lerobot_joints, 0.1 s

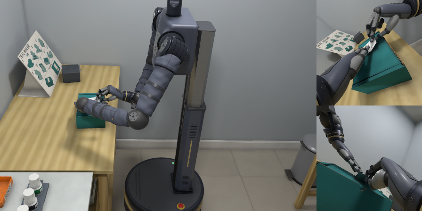R joints 4 22 -72 93 82 72 -66, 420 -30 906, 90 7 -42, 42 1 91, 0, tips 15 39 123, 24 50 125, 6 50 123, -10 43 56, -22 42 51. L joints 29 32 -50 86 83 -52 -59, 480 64 853, 4 -22 -97, -16 96 -22, 29, tips 56 -104 75, 27 -143 97, 4 -153 102, -17 -145 97, -39 -121 88. Torso joints 812. Base. Camera 287 1528 1880, -11 -83 -54, -99 9 7
{"right_j1.pos": 3.9, "right_j2.pos": 22.2, "right_j3.pos": -72.1, "right_j4.pos": 93.1, "right_j5.pos": 81.6, "right_j6.pos": 71.6, "right_j7.pos": -66.4, "right_grip.pos": 0, "right_thumb_x.pos": 15.5, "right_thumb_y.pos": 39.2, "right_thumb_z.pos": 123.4, "right_index_x.pos": 23.9, "right_index_y.pos": 49.8, "right_index_z.pos": 125.0, "right_middle_x.pos": 5.9, "right_middle_y.pos": 50.1, "right_middle_z.pos": 122.7, "right_ring_x.pos": -10.3, "right_ring_y.pos": 42.7, "right_ring_z.pos": 56.0, "right_little_x.pos": -22.1, "right_little_y.pos": 41.9, "right_little_z.pos": 51.2, "left_j1.pos": 28.7, "left_j2.pos": 31.9, "left_j3.pos": -49.9, "left_j4.pos": 85.9, "left_j5.pos": 83.5, "left_j6.pos": -51.5, "left_j7.pos": -59.4, "left_grip.pos": 31, "left_thumb_x.pos": 55.8, "left_thumb_y.pos": -103.7, "left_thumb_z.pos": 74.7, "left_index_x.pos": 26.8, "left_index_y.pos": -143.4, "left_index_z.pos": 96.9, "left_middle_x.pos": 4.0, "left_middle_y.pos": -153.0, "left_middle_z.pos": 102.3, "left_ring_x.pos": -17.5, "left_ring_y.pos": -144.9, "left_ring_z.pos": 97.2, "left_little_x.pos": -39.2, "left_little_y.pos": -120.6, "left_little_z.pos": 88.3, "t1.pos": 811.8, "forward.pos": 0.0, "left.pos": 0.0, "turn_left.pos": 0.0}

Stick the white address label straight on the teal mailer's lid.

{"right_j1.pos": 3.9, "right_j2.pos": 22.2, "right_j3.pos": -72.1, "right_j4.pos": 93.1, "right_j5.pos": 81.6, "right_j6.pos": 71.6, "right_j7.pos": -66.4, "right_grip.pos": 0, "right_thumb_x.pos": 17.0, "right_thumb_y.pos": 51.5, "right_thumb_z.pos": 119.0, "right_index_x.pos": 21.5, "right_index_y.pos": 43.7, "right_index_z.pos": 121.8, "right_middle_x.pos": 5.3, "right_middle_y.pos": 43.3, "right_middle_z.pos": 118.6, "right_ring_x.pos": -10.3, "right_ring_y.pos": 42.6, "right_ring_z.pos": 55.6, "right_little_x.pos": -21.8, "right_little_y.pos": 41.9, "right_little_z.pos": 51.3, "left_j1.pos": 27.8, "left_j2.pos": 31.2, "left_j3.pos": -49.9, "left_j4.pos": 84.0, "left_j5.pos": 83.9, "left_j6.pos": -50.7, "left_j7.pos": -61.7, "left_grip.pos": 31, "left_thumb_x.pos": 55.9, "left_thumb_y.pos": -103.5, "left_thumb_z.pos": 74.8, "left_index_x.pos": 26.6, "left_index_y.pos": -143.0, "left_index_z.pos": 96.4, "left_middle_x.pos": 4.0, "left_middle_y.pos": -153.1, "left_middle_z.pos": 102.1, "left_ring_x.pos": -17.6, "left_ring_y.pos": -144.3, "left_ring_z.pos": 97.7, "left_little_x.pos": -40.3, "left_little_y.pos": -122.5, "left_little_z.pos": 85.5, "t1.pos": 811.8, "forward.pos": 0.0, "left.pos": 0.0, "turn_left.pos": 0.0}
